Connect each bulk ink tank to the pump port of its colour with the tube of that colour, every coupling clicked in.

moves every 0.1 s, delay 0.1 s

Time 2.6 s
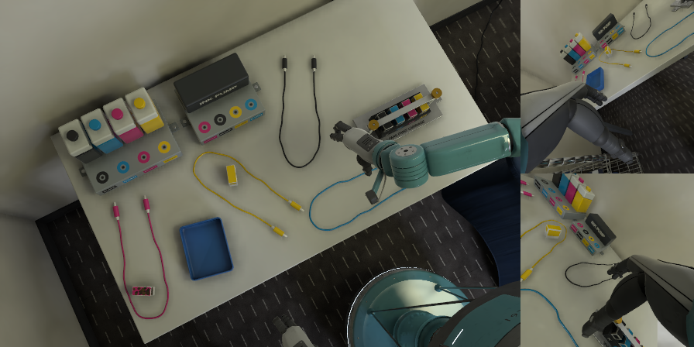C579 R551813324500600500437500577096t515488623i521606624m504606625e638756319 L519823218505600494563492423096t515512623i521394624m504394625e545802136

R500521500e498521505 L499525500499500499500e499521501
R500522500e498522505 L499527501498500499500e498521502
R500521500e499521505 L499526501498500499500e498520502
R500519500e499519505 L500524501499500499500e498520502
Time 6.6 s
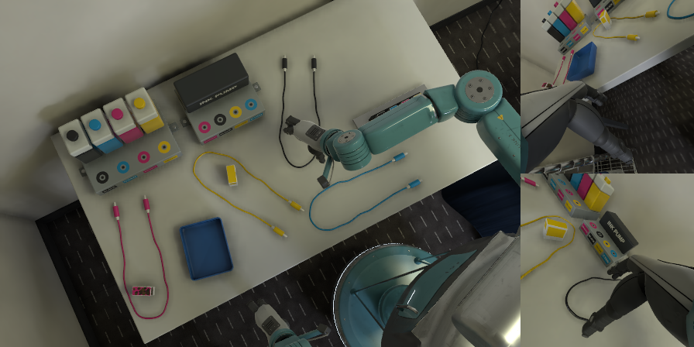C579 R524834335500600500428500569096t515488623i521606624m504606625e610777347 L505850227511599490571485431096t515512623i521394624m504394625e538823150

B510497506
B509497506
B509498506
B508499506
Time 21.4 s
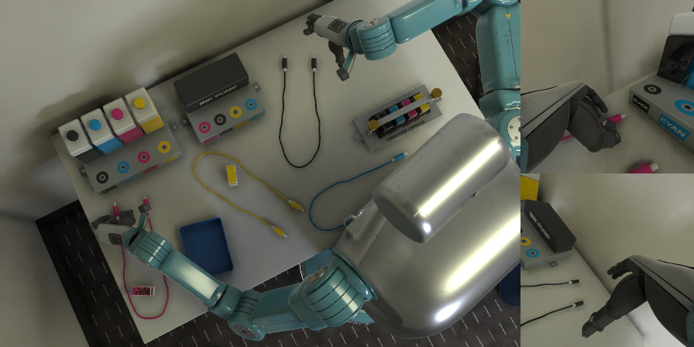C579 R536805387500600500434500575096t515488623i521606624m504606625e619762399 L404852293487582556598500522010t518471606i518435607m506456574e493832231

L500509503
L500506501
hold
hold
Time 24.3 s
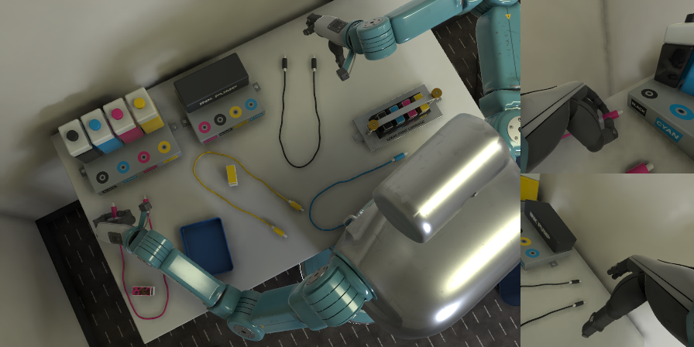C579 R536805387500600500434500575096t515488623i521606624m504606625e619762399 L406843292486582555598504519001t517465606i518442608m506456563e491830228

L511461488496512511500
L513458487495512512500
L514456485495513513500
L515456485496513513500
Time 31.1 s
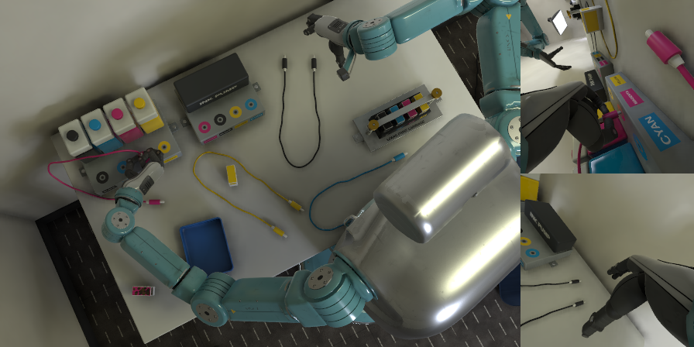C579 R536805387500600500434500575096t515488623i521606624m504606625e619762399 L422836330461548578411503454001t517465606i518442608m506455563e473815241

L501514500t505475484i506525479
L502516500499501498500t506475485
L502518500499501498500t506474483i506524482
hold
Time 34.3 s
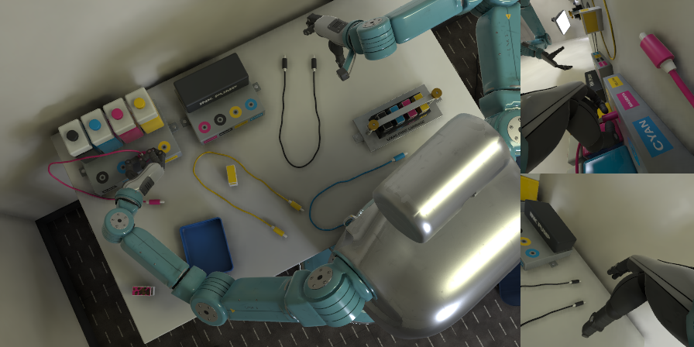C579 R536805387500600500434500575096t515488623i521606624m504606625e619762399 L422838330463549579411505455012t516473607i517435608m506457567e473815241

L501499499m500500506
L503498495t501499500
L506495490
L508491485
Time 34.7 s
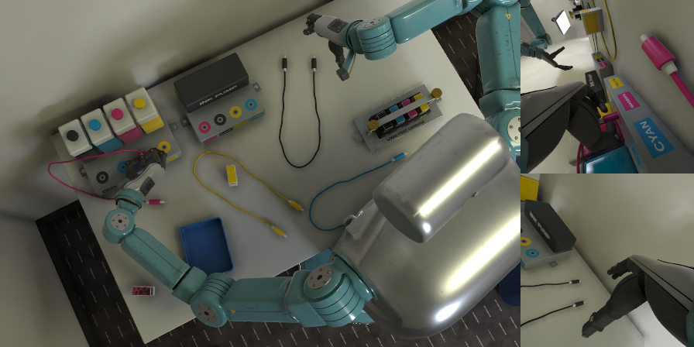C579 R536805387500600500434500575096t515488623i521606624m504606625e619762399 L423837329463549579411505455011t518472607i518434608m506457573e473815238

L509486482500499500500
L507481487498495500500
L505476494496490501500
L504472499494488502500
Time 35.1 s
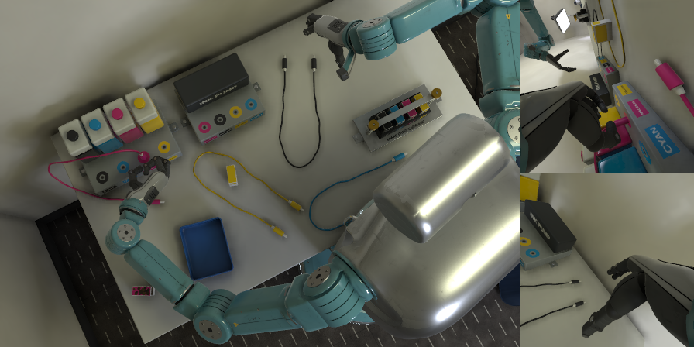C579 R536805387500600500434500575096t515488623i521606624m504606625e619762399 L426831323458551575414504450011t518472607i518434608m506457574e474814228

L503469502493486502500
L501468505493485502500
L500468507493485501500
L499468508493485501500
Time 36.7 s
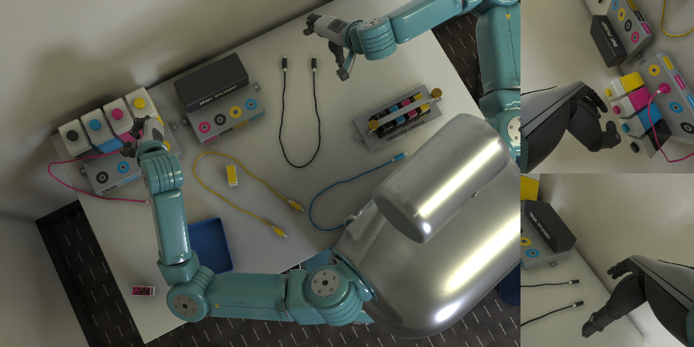C579 R536805387500600500434500575096t515488623i521606624m504606625e619762399 L423796330421560513465474410011t518472607i518434608m506457574e462796245

B503511501
B507524503
B510533505
B510533505
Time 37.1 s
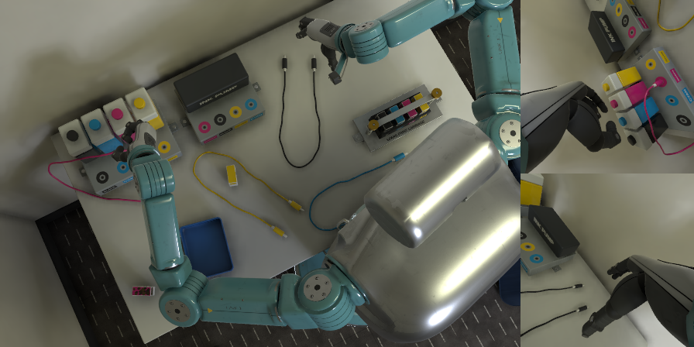C579 R526805383500600500433500574096t515488623i521606624m504606625e610762396 L414796324421560512466474410011t518472607i518434608m506457574e454796240

B507522503
hold
L504498502500500501500
hold
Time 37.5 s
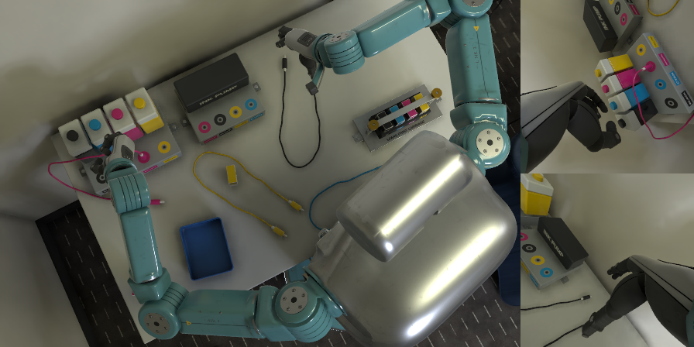C579 R521805380500600500433500574096t515488623i521606624m504606625e604762393 L409796321421560512466474409011t518472607i518434608m506457574e448796236

hold
hold
hold
hold
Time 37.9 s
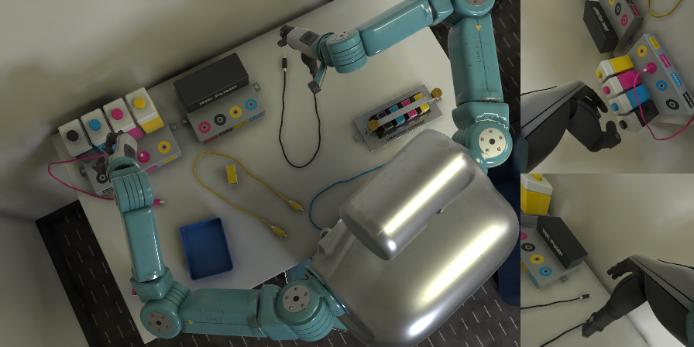C579 R521805380500600500433500574096t515488623i521606624m504606625e604762393 L409796321421560512467474409011t518472607i518434608m506457574e449796237

hold
L500495500500497496500
L500489500499494491500
L501487499499492488500
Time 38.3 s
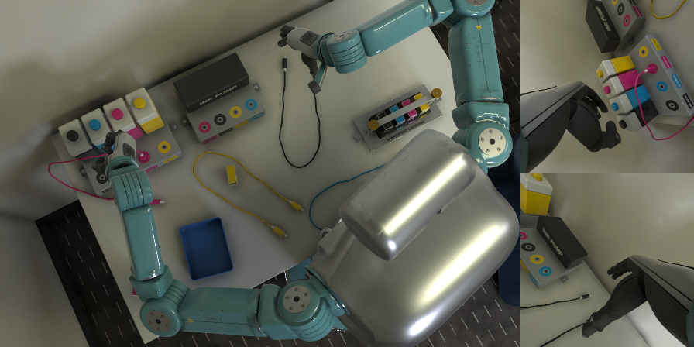C579 R521805380500600500433500574096t515488623i521606624m504606625e604762393 L409795321423563510468475409011t518472607i518434608m506457574e449796237

L501488497499491487500
L501489496499491486500
L501490494499491485500
L501493493499492484500
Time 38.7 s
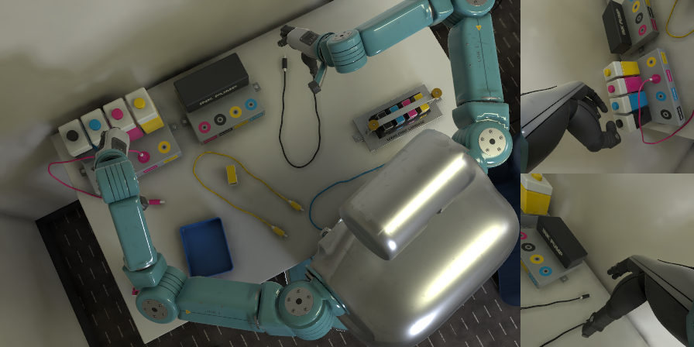C579 R521805380500600500433500574096t515488623i521606624m504606625e604762393 L410790319439579498477480405011t518472607i518434608m506457574e447789246

L501496493500492484500
L502500492500492483500
L502503492500493483500
L502507491500493483500
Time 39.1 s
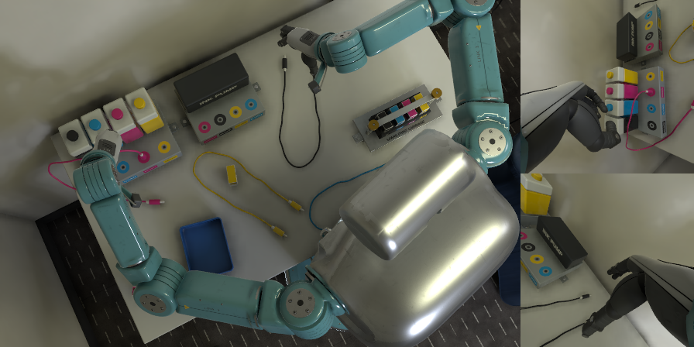C579 R521805380500600500433500574096t515488623i521606624m504606625e604762393 L412790315461592492483484403011t518472607i518434608m506457574e447787248

L502512490500493483500
L501517490500494483500e500503493
L501521490501495483500e499503489
L501526490501495483500e501507489
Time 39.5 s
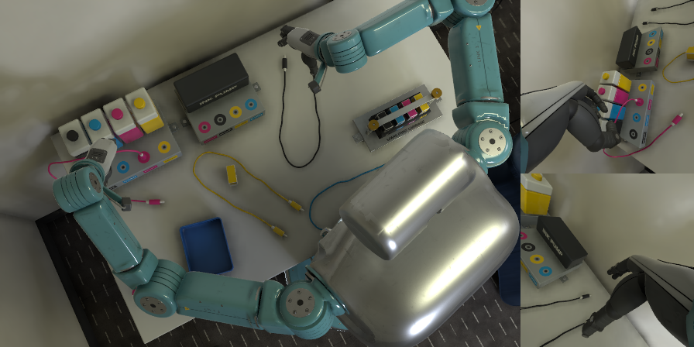C579 R521805380500600500433500574096t515488623i521606624m504606625e604762393 L413797311487599490488488401011t518472607i518434608m506457574e446788246

L502530491501495482500
L501533491501495482500
L501536490502496483500
L501539490502497483500
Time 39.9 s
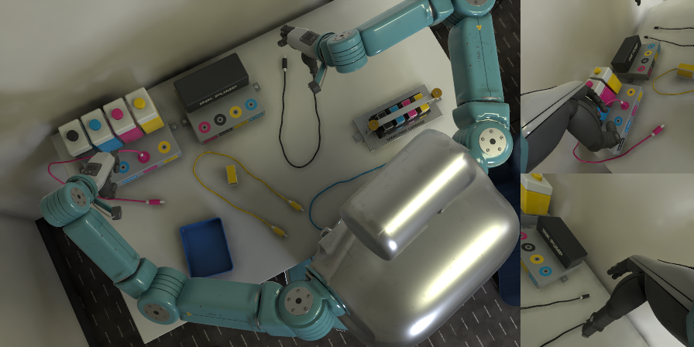C579 R521805380500600500433500574096t515488623i521606624m504606625e604762393 L415811307514599491493492401011t518472607i518434608m506457574e448794243

L501540491502497482500
L501541493502497482500
L501541493502497483500
L501539494502498484500
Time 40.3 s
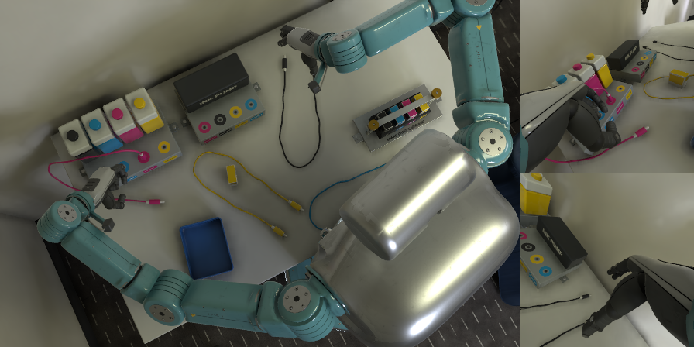C579 R521805380500600500433500574096t515488623i521606624m504606625e604762393 L416829303540592495496497400011t518472607i518434608m506457574e450799243

L500535494502498486500
L500529496501499489500
L500523498501499493500
L500515499501499496500
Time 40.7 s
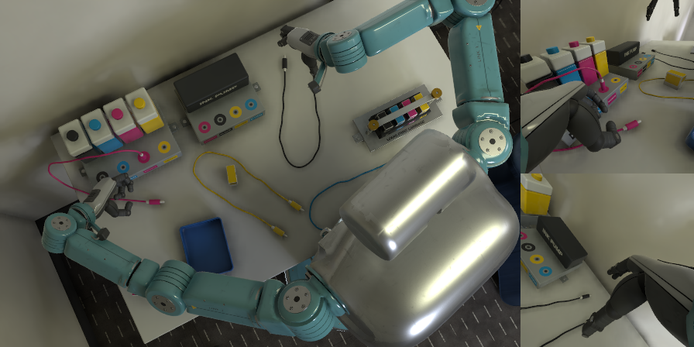C579 R521805380500600500433500574096t515488623i521606624m504606625e604762393 L417841302555583498497500400011t518472607i518434608m506457574e451799249

L499509499500500498500
L500505500500500499500
L500502500
hold
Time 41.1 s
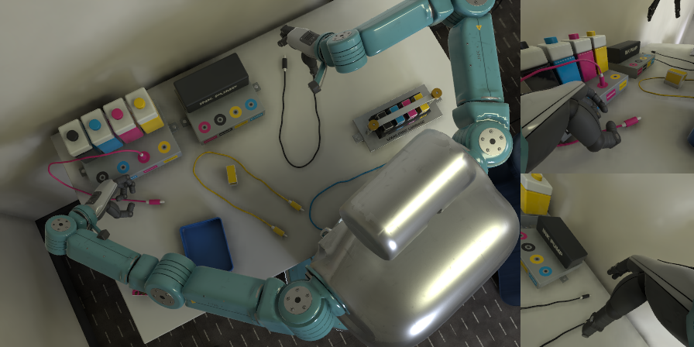C579 R521805380500600500433500574096t515488623i521606624m504606625e604762393 L417844302557582499498500400011t518472607i518434608m506457574e451797251

L499500500
hold
hold
L510503500
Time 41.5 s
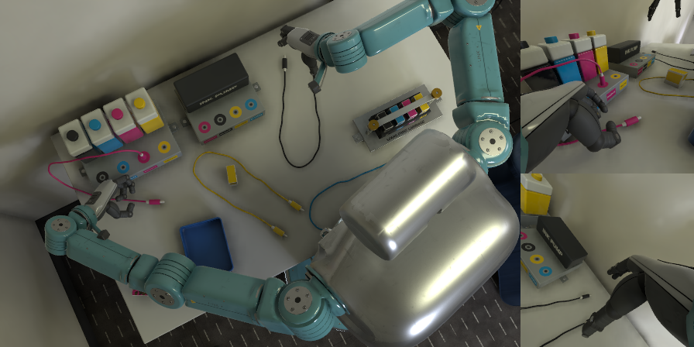C579 R521805380500600500433500574096t515488623i521606624m504606625e604762393 L417844302557582499498500400011t518472607i518434608m506457574e450797251

L519506500
L522510499
L520513499500500499500
L516516500
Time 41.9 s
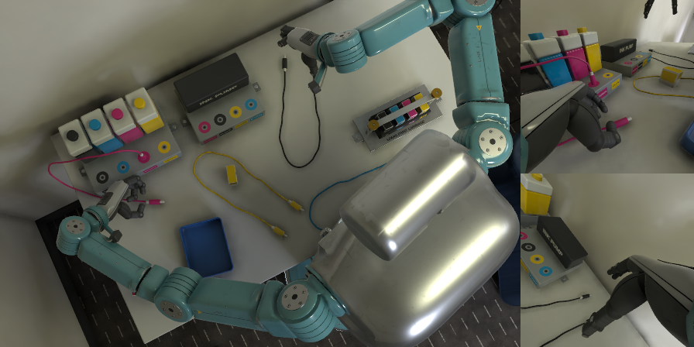C579 R521805380500600500433500574096t515488623i521606624m504606625e604762393 L425848301557582499498500400011t518472607i518434608m506457574e455809242

L510516500
L506514500
L502511500
L501507500
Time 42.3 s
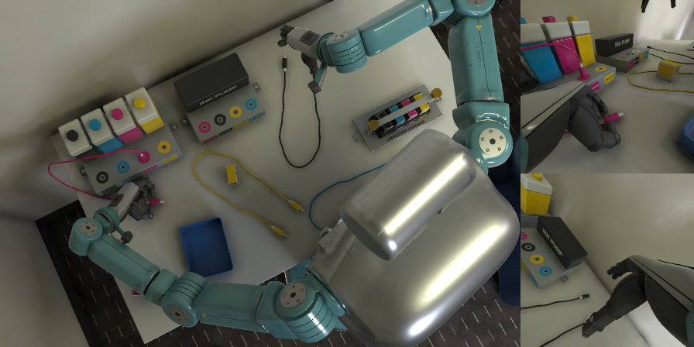C579 R521805380500600500433500574096t515488623i521606624m504606625e604762393 L428854301558582499498500400011t518472607i518434608m506457574e457812241

hold
L500503500499500500500
Li500501500m500499501
Lt499498500i500503500
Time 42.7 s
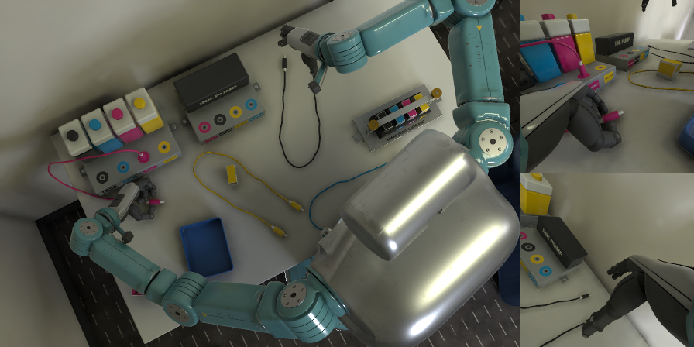C579 R521805380500600500433500574096t515488623i521606624m504606625e604762393 L428854301557582499498500400011t518472606i518435607m506457574e457812241

L501501500t499495500i500505500
L501499499
L500499499i501505500
Lt500498500i501505500
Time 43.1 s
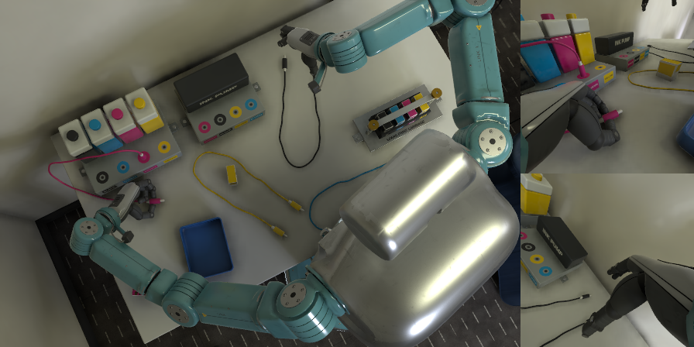C579 R521805380500600500433500574096t515488623i521606624m504606625e604762393 L429854301557582498498499400005t517468607i518440608m506456575e457812241

Lt500501500
Lt500498498i500503498m500500499
Lt501489494i502510494m500500497
Lt502481490i503516490
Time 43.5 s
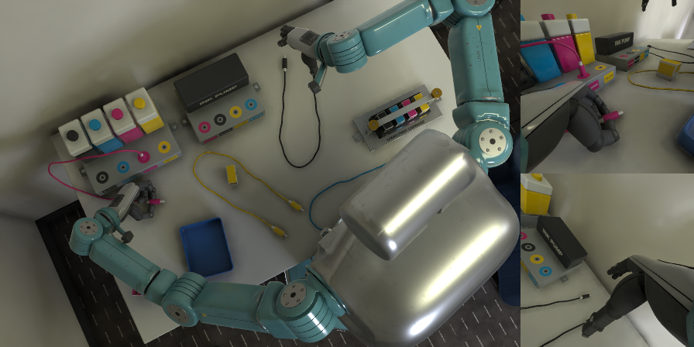C579 R521805380500600500433500574096t515488623i521606624m504606625e604762393 L428854301558582498498499400003t517467606i519443607m506456574e457812241

Lt503481489i504517489m500500497
Li503518489m500500497
Lt503482490m500500497
Lm500500497
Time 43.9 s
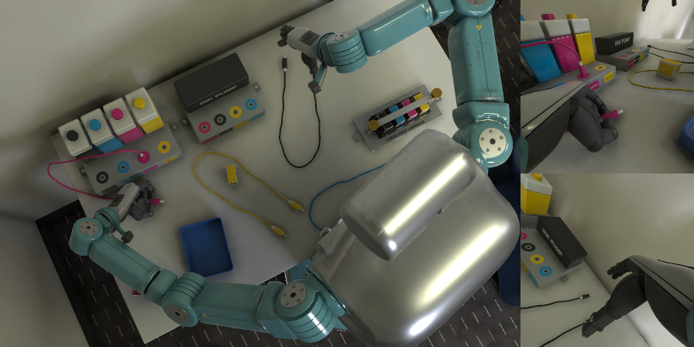C579 R521805380500600500433500574096t515488623i521606624m504606625e604762393 L428854301558582498498499400001t518465606i519443608m507456569e457812241

Li504518488m500500497
hold
Lm500500497
hold
Lm500500497
hold
L500498500
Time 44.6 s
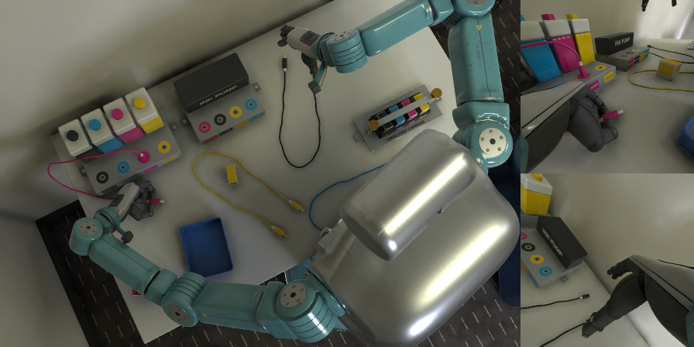C579 R521805380500600500433500574096t515488623i521606624m504606625e604762393 L428853301558582498498499400001t518465606i518443608m507456564e457812241

L501484502
L503468504501501502500
L505457506504503506500
L507453508507506510500
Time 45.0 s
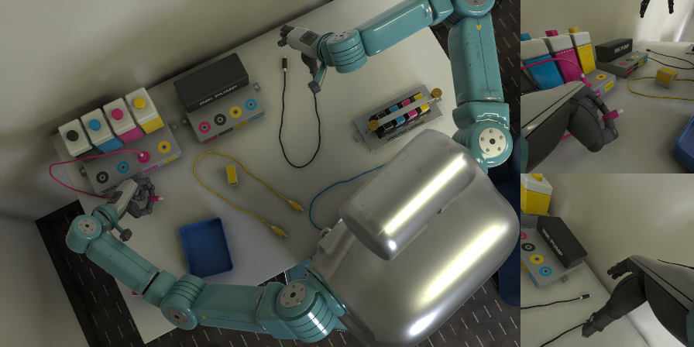C579 R521805380500600500433500574096t515488623i521606624m504606625e604762393 L430842303554584499496502400001t518465606i518443608m507456564e457811238

L508450510508507513500t502482489m500499499e495493491
L510448512508507513500
L511447513509507513500
L511448515509508513500
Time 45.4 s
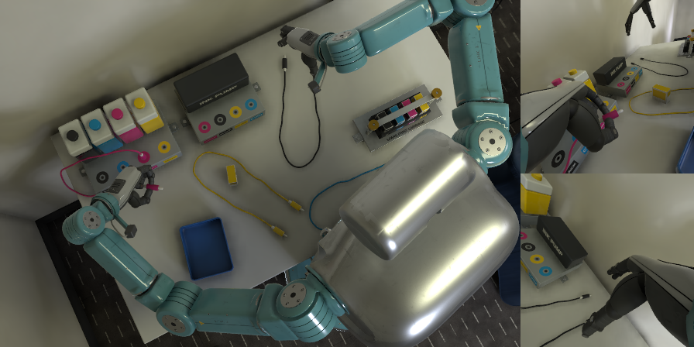C579 R521805380500600500433500574096t515488623i521606624m504606625e604762393 L433820308536593505484512402001t518465606i518443608m507455563e454807236

L512449516509508513500
L513451517509508514500
L514454518509508514500
L514458518509508514500
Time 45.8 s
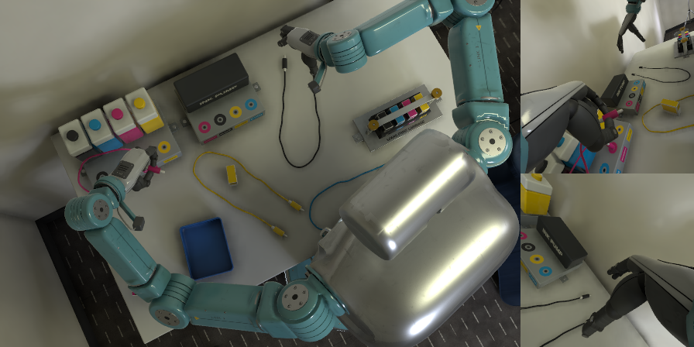C579 R521805380500600500433500574096t515488623i521606624m504606625e604762393 L438799316518597515469520407001t518465606i518443608m507455563e451801242

L514464518509508514500
L514469519510508514500
L514475519510508514500
L514481519509508515500
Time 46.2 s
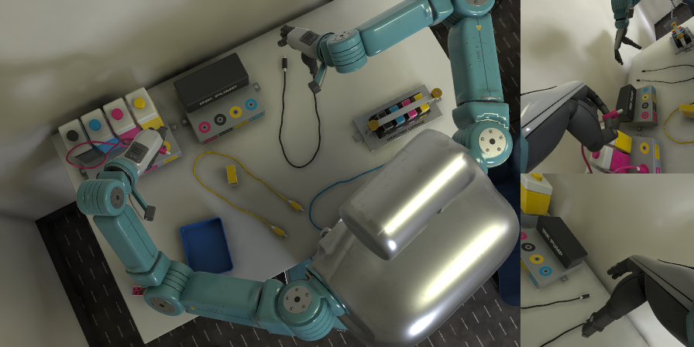C579 R521805380500600500433500574096t515488623i521606624m504606625e604762393 L443785324499596528453524415001t518465606i518443608m507455563e450797249

L514488519509507515500
L514494518510507514500
L514501518510508514500
L513507518509508515500
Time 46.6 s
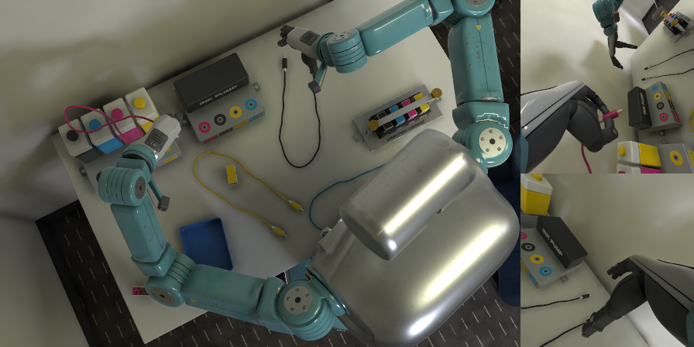C579 R521805380500600500433500574096t515488623i521606624m504606625e604762393 L449782333483589542439524424001t518465606i518443608m507455563e451798252

L513514518509508515500
L513519517509508514500
L513525516509508514500
L512531516509508515500
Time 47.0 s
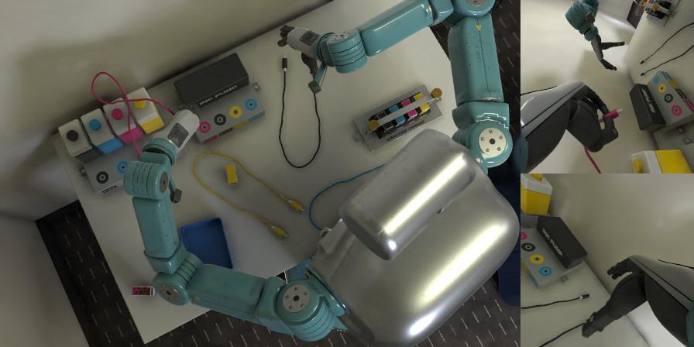C579 R521805380500600500433500574096t515488623i521606624m504606625e604762393 L454789341470577556426518435001t518465606i518443608m507455563e455806252

L511537516510508515500
L510542514510508514500
L509547512509507514500
L508549511508507514500
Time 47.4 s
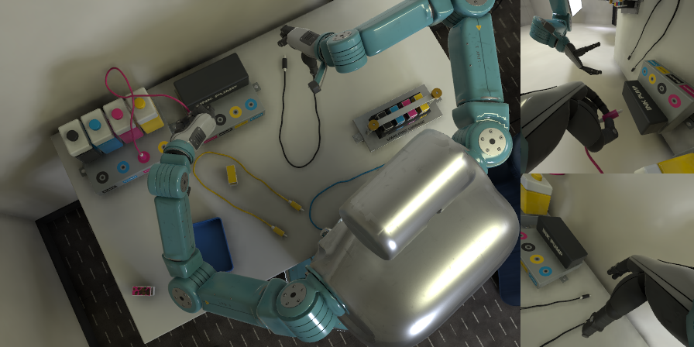C579 R521805380500600500433500574096t515488623i521606624m504606625e604762393 L458806347462561570416510446001t518465606i518443608m507455563e462818246

L506549508508507512500
L504548506507506510500e521521485
L503540503504503507500
L502531502
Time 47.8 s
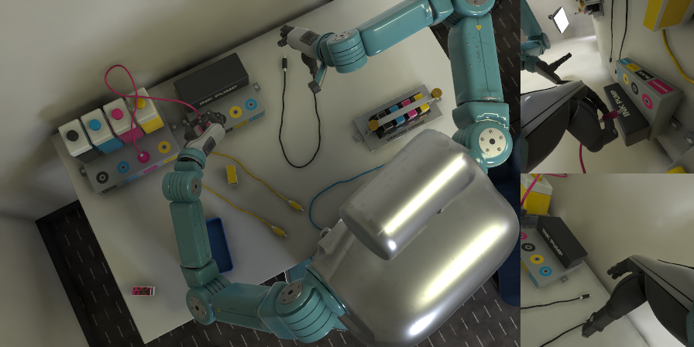C579 R521805380500600500433500574096t515488623i521606624m504606625e604762393 L460826350460548578411502454001t518465606i518443608m507455563e471827240

L500520501
L500511500
L500506500
L500503500
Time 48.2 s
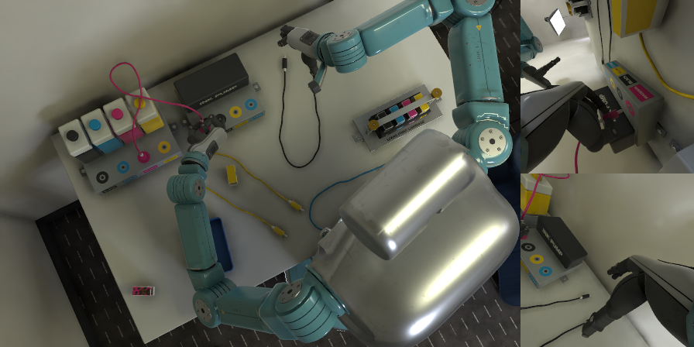C579 R521805380500600500433500574096t515488623i521606624m504606625e604762393 L460832351460548578411501454001t518465606i518443608m507455563e473829238

L500501500
hold
hold
L500500500504500502500
L500501499508500504500
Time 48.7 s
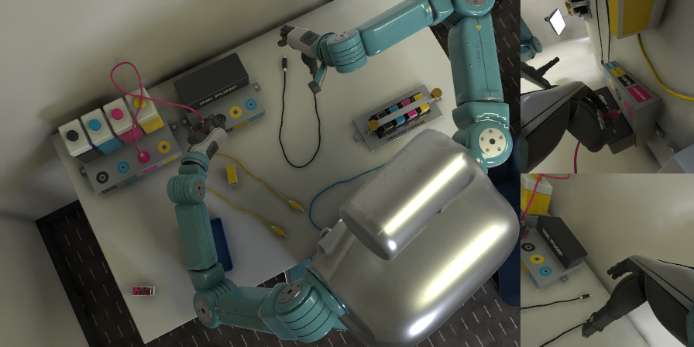C579 R521805380500600500433500574096t515488623i521606624m504606625e604762393 L460832351460547578411501454001t518465606i518443608m507455563e473829238

L500504499507500504500
L500507499504500502500
L500507500
L500505500
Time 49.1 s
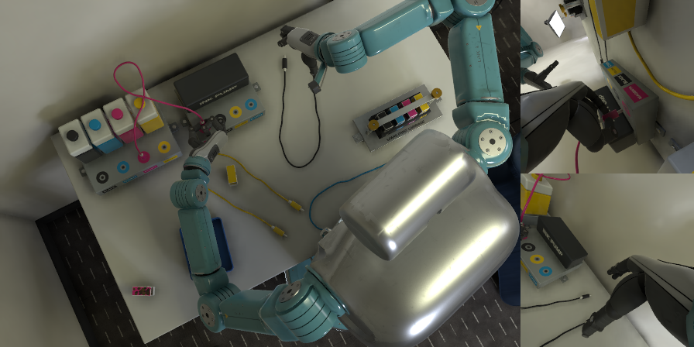C579 R521805380500600500433500574096t515488623i521606624m504606625e604762393 L460834350458539582411501454001t518465606i518443608m507455563e475831235

L500503500
L500503499
L500503499
L500503499
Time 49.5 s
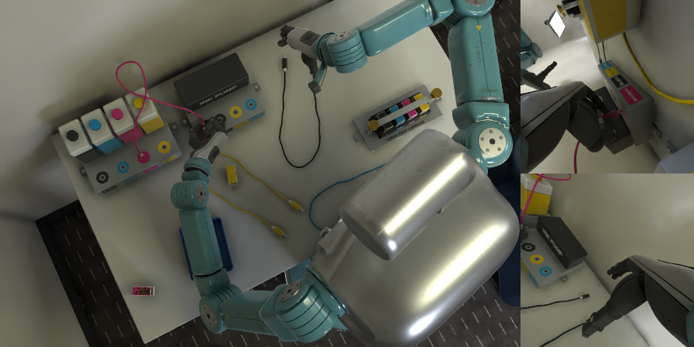C579 R521805380500600500433500574096t515488623i521606624m504606625e604762393 L460835350458539582411502454001t518465606i518443608m507455563e476831235

L500505499
L501506500
hold
L500505500
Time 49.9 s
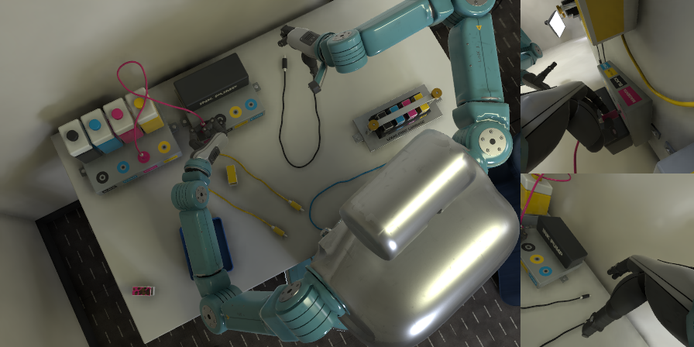C579 R521805380500600500433500574096t515488623i521606624m504606625e604762393 L460836350458538582411502454001t517465606i518443608m507455563e476831235

hold
hold
hold
L500507500500500499500t504479486i505520485
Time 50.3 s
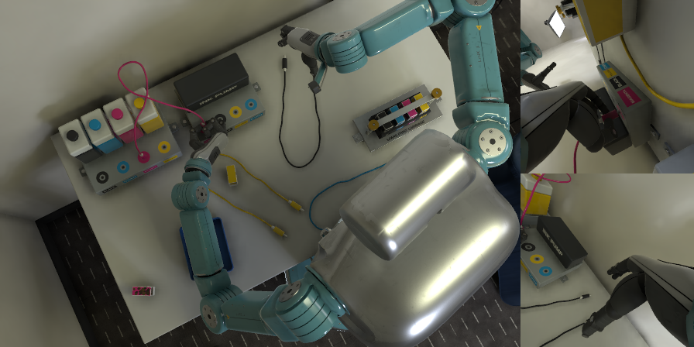C579 R521805380500600500433500574096t515488623i521606624m504606625e604762393 L460836350458539582411502454001t517465606i518443608m507455563e476831235

L500511500501500498500t505476483i506523482
L501513499t505475483
L501516499499500498500i506524481
L501518499
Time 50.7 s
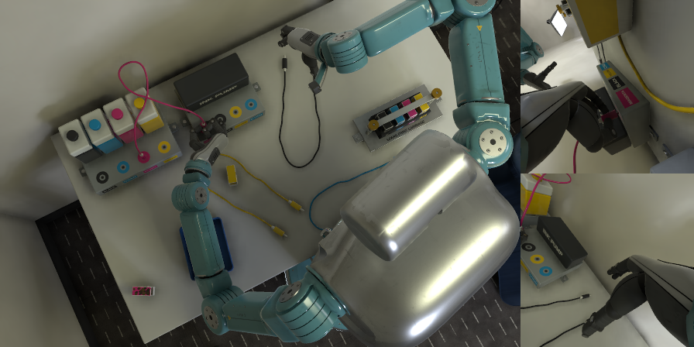C579 R521805380500600500433500574096t515488623i521606624m504606625e604762393 L460838350459538583411504454001t516464606i518443608m507455563e477832234

L501518500
L502517499499501499500
L502517499
hold
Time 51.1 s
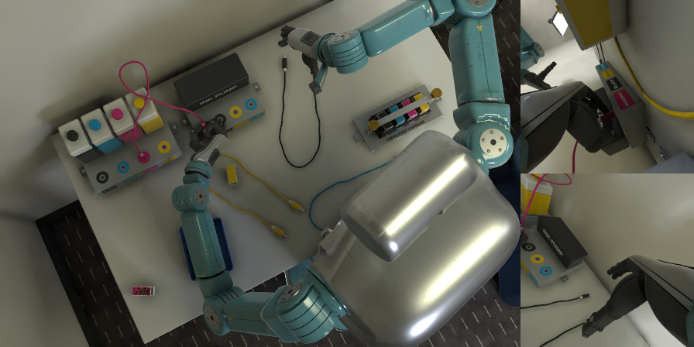C579 R521805380500600500433500574096t515488623i521606624m504606625e604762393 L460838350459537584411506454001t514464605i518442608m507455563e478832234

hold
L502510499
L502504499
L502500500
L502497500499500500500
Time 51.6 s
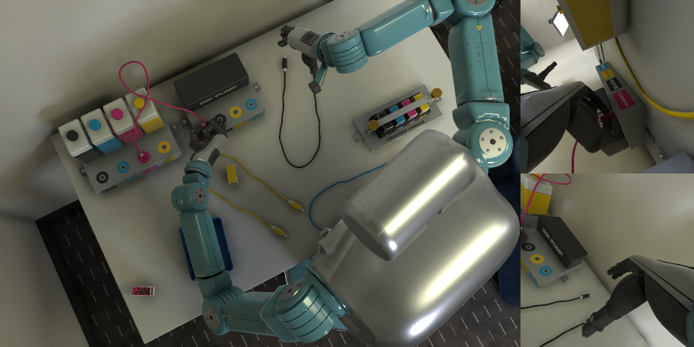C579 R521805380500600500433500574096t515488623i521606624m504606625e604763394 L460838350460538583411505454001t515464606i518443608m507455563e477832234

L502497499
hold
hold
hold
Ri499500500m500493500
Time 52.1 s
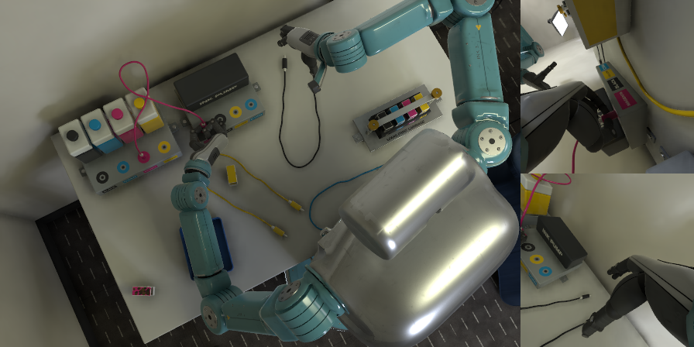C579 R521805380500600500433500574096t515488623i521606624m504606625e604762393 L460838350459539583411505454001t516465606i518443608m507455563e477831234

Ri497500500m500467494
Ri495500500m501444473
Ri495500500m502448456
Rm502470459
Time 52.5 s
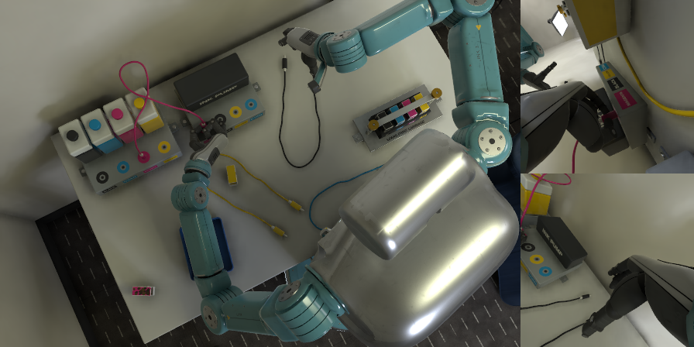C579 R521805380500600500433500574076t515488623i517605624m505553602e604762393 L460838350459539583411505454001t516465606i518443608m507455563e477831234

hold
Rm500498492 Lt505475482
Rm500499495
hold
